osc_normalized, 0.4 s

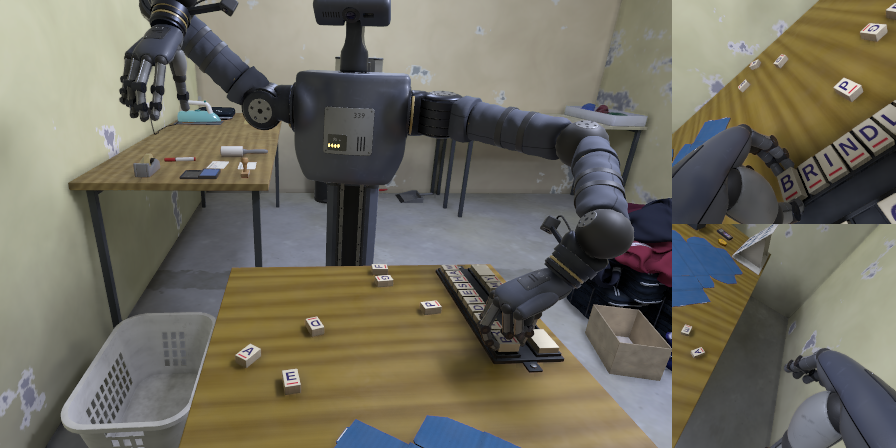R 478 -274 367, 0 0 -100, 100 0 0, 96, tips 15 -12 123, 21 106 124, 4 106 125, -13 107 122, -28 104 102. L 569 323 36, 0 0 -100, -22 98 0, 31, tips 15 -22 125, 23 -69 125, 6 -69 125, -10 -41 58, -22 -40 53. Base. Camera 1180 111 465, -92 -12 -38, -14 99 3

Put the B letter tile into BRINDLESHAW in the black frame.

[0.000, 0.000, 0.000, 0.000, 0.000, 0.000, -1.00, 0.000, 0.000, 0.000, 0.000, 0.000, 0.000, 0.000, 0.000, 0.000, 0.000, 0.000, 0.000, 0.000, 0.000, 0.000, 0.000, 0.000, -0.056, 0.000, 0.000, 0.000, 0.66, 0.000, 0.000, 0.000, 0.000, 0.000, 0.000, 0.000, 0.000, 0.000, 0.000, 0.000, 0.000, 0.000, 0.000, 0.000, 0.000, 0.000, 0.000]
